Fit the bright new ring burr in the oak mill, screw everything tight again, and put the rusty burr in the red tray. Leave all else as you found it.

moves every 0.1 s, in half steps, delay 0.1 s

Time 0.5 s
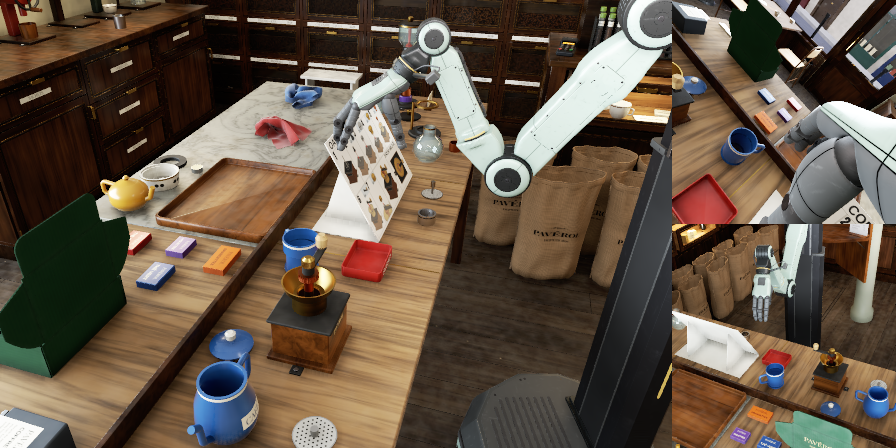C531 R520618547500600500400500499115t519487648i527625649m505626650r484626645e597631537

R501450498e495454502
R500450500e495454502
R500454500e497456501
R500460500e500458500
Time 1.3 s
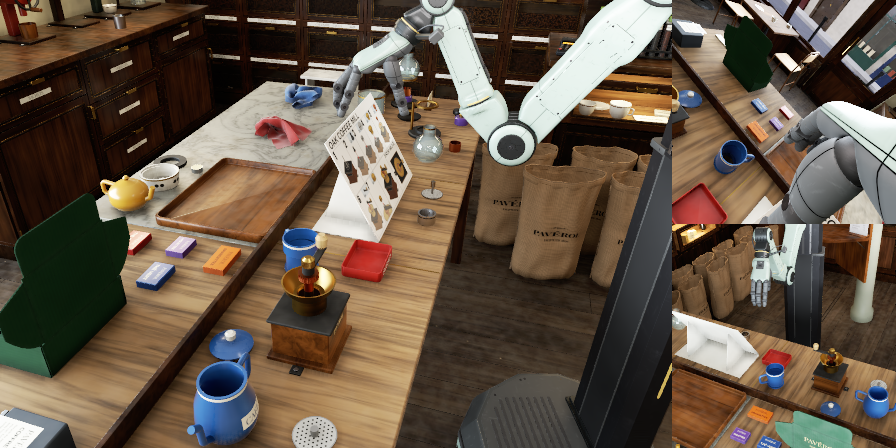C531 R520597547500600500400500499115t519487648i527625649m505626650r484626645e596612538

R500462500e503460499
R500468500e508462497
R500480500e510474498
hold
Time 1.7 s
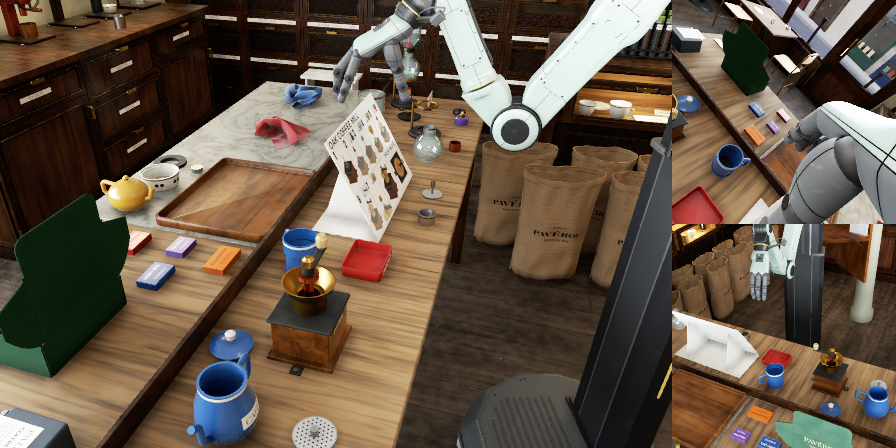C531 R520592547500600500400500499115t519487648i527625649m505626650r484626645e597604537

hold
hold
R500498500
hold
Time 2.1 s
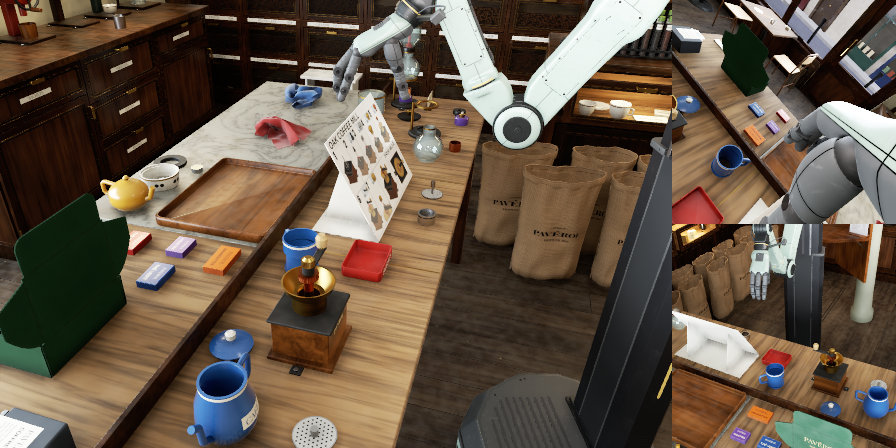C531 R520592547500600500400500499115t519487648i527625649m505626650r484626645e597604537

hold
Ri501500500r500494501
Ri502500500m501500500r500468498
Ri503500500m502500500r501430472
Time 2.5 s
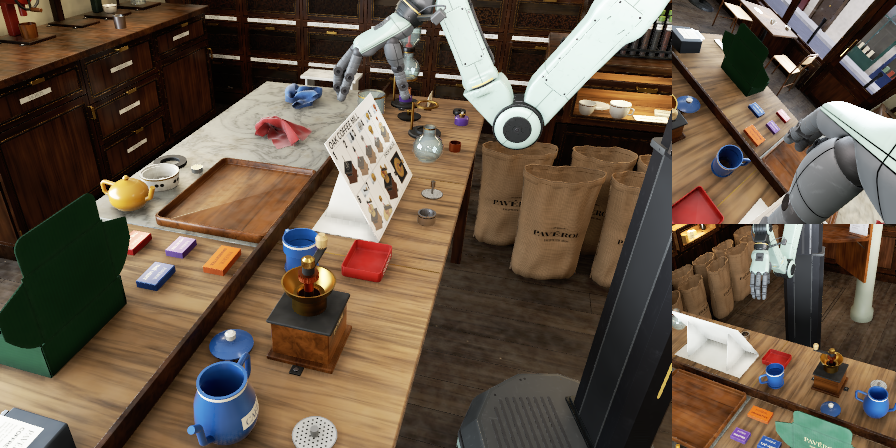C531 R520592547500600500400500499115t519487648i528625649m505626650r484616646e597604537

Rm503500500r503431442
Rr505460441
Rr504489464
Rr500498489
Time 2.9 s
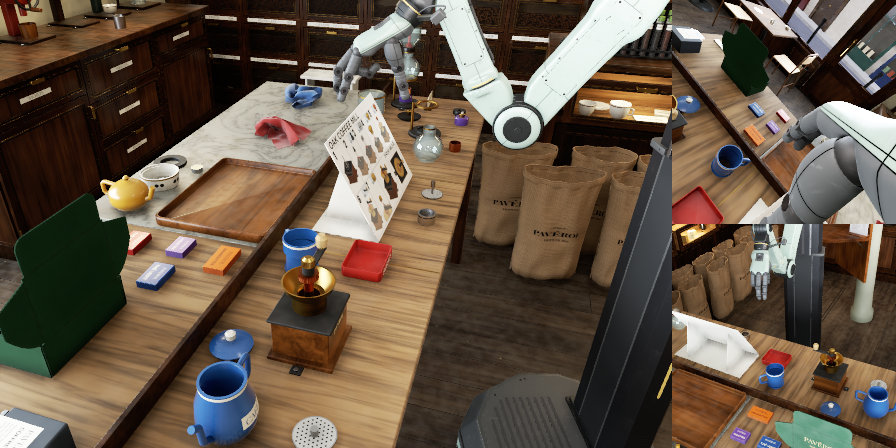C531 R520592547500600500400500499115t519487647i530625649m508626650r487549586e597604537

Rr500499494
B502500503
B507500512
B516500527
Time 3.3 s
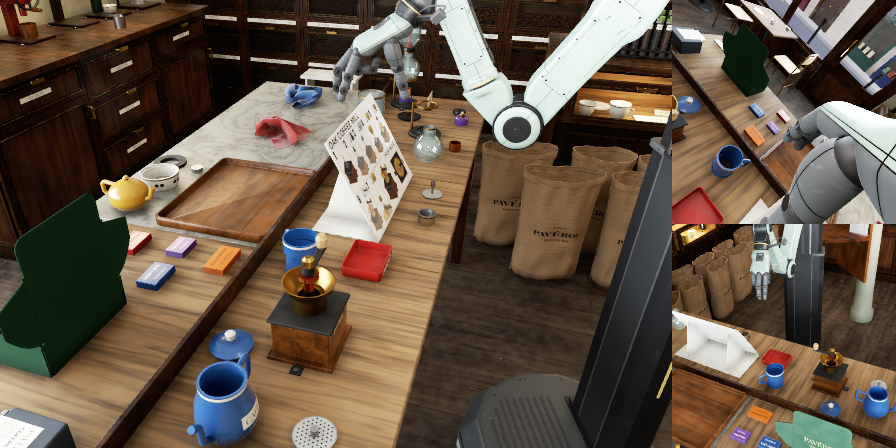C531 R519591545499600500400499498115t519487647i530625649m508626650r487548580e596604536

R495502496 B524501541
B529501549
B530501549
R499500497 B527501543
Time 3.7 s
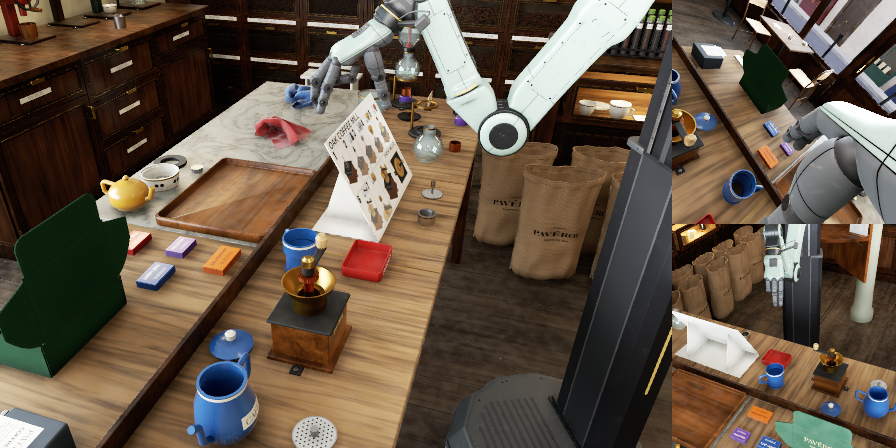C531 R504592523500600500401500484115t519487647i530625649m508626650r487548580e583605525

B520501533
B510500517
R507496507
hold
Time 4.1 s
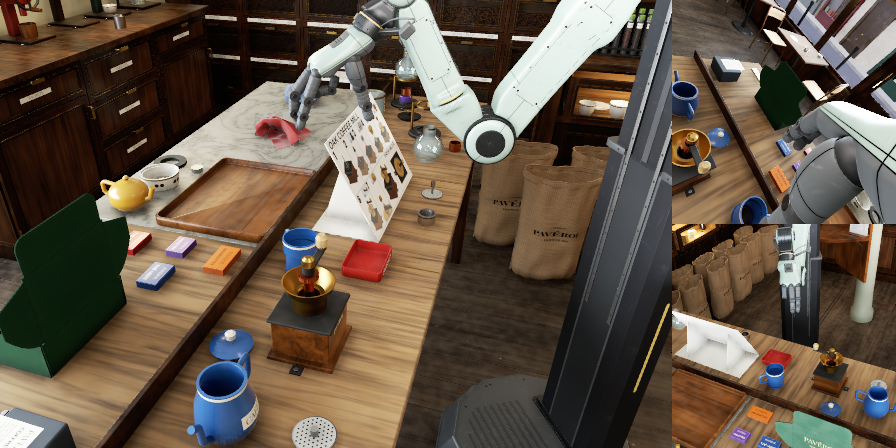C531 R499592512500600500403500478115t519487647i530625649m508626650r487548580e577604520

hold
R498500499
hold
hold
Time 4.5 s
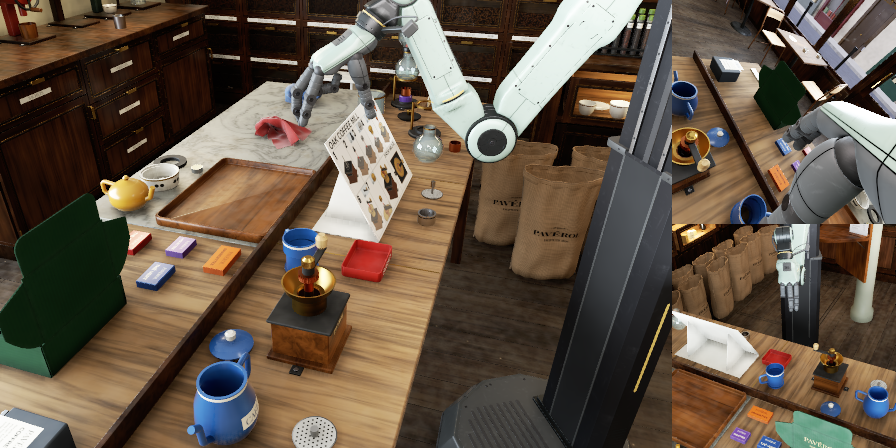C531 R499592513500600500402500478115t519487647i530625649m508626650r487548580e578604520

hold
hold
hold
R498502499i500499500
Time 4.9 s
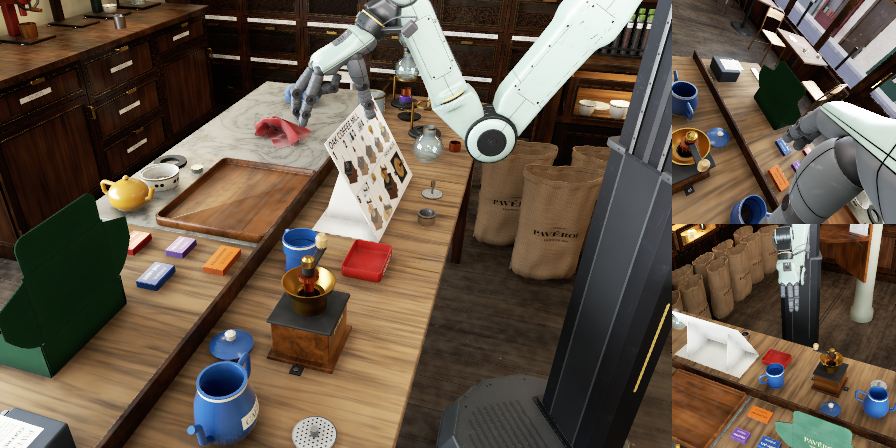C531 R500591513500600500402500478115t519487647i530625649m508626650r487548580e577604520

R498512499500504500500t500504501i500494501m500496500
R500522497500508500500t500507501i500491501m500493500
R500534493500514500500t500510501i500489500m500490500
R499544484500518500500t500510500i500489500m500489500
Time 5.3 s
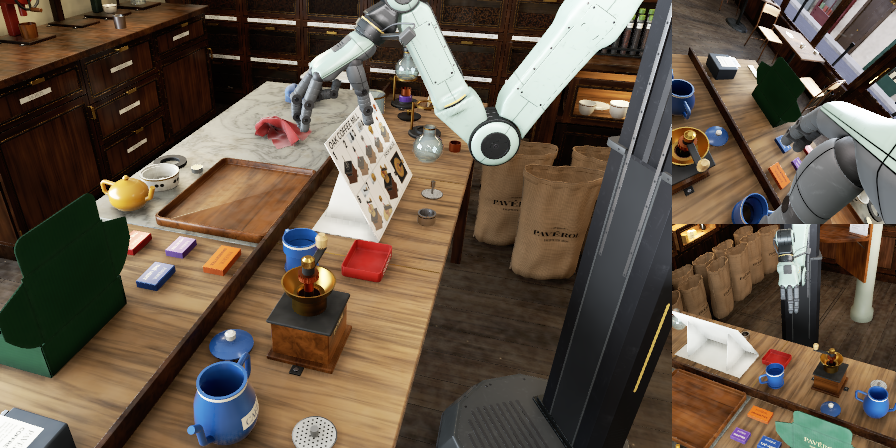C531 R499596513500600500401500484104t520494649i530615650m508619650r487548580e581607519

R497550476500522500500t500510500i500489500m500489500
R494548467500522500500t500511500i500490500m500489500
R493544458502522501500t500511500i500489500m500489500
R492540453502524501500t500512500i500489500m500489500
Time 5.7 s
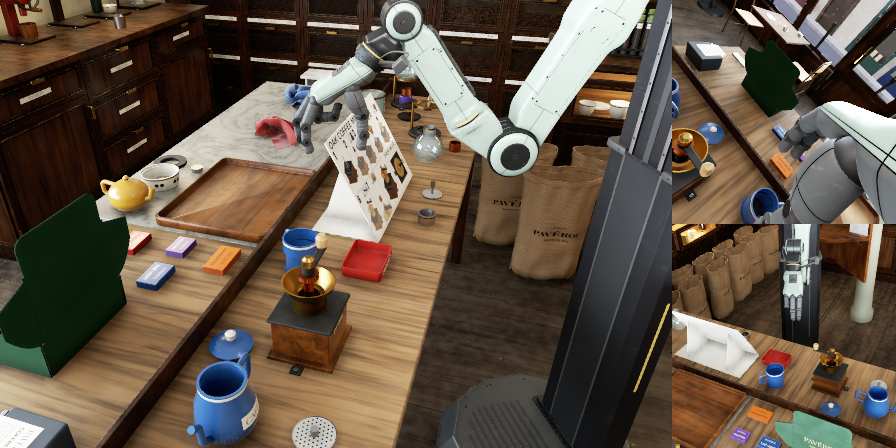C531 R498607506500600500400500501078t520507649i530602650m508605650r487548580e589610513

R493536451500524500500t500511500i501495500m500489500
R491530450500522500500t500509500i500495500m500495500
R489526446499522502500t500503500i500497500m500495500
R490526444500524500500t500502500m500497500
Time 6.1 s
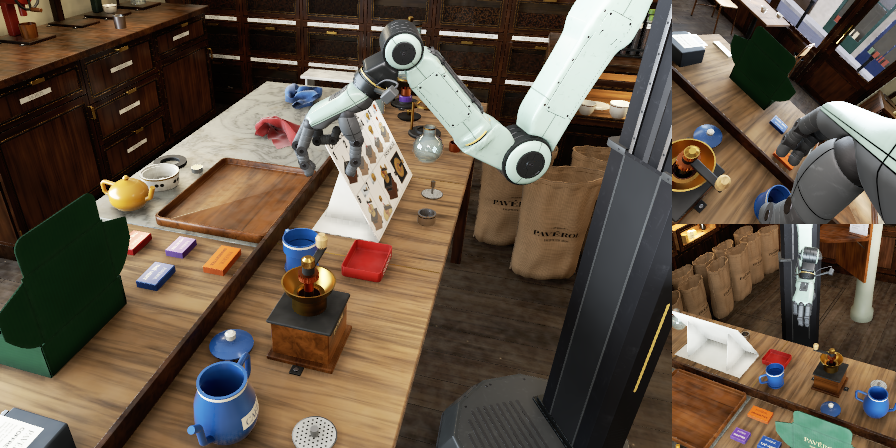C531 R496614493500600500402500521058t520518649i530594650m508595650r487548580e591611507

R490524444500524500500t500502500i500498500
R490520444500522500500t500512498i500494499m500494498r500501497
R490520444500522500500t500501500i500499500m500499500r500501500
R490522444499522502500i500501500r500500501
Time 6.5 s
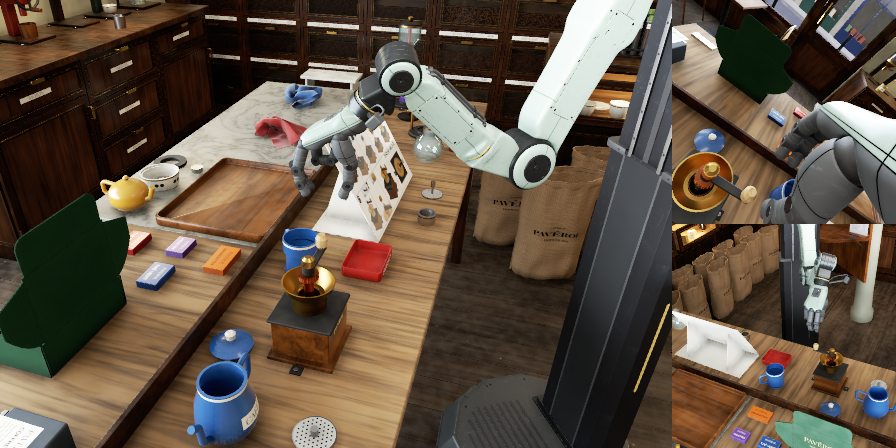C531 R494619482500600500407500536046t520525648i530590650m508590649r487549578e590610501

R490524444499522502500
R489522446500522500500
R490522451500520500500
R492520460500518500500
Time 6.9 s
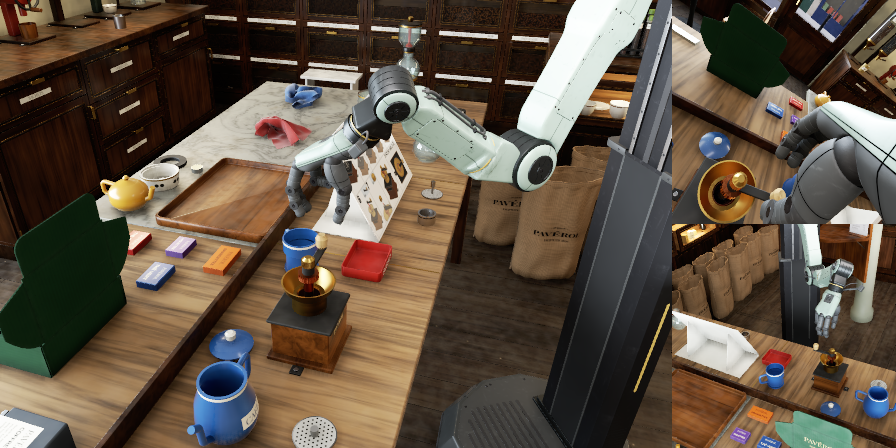C531 R492624471500600500414500551054t520520649i530593650m508592650r487548580e587607494

R497518473500514500500
R499514484500508500500
R500510493500504500500
hold
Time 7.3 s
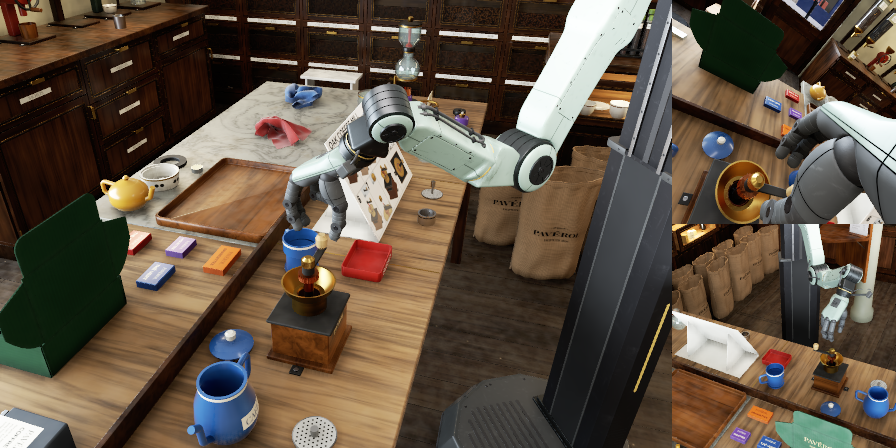C531 R491627466500600500418500557054t520520649i530593650m508592650r487548580e586606491

hold
hold
R496512502500514500500t500504500i500497500m500496500
R493522503500528500500t500505500i500495500m500495500
R488526504500534500500t500505500m500495500
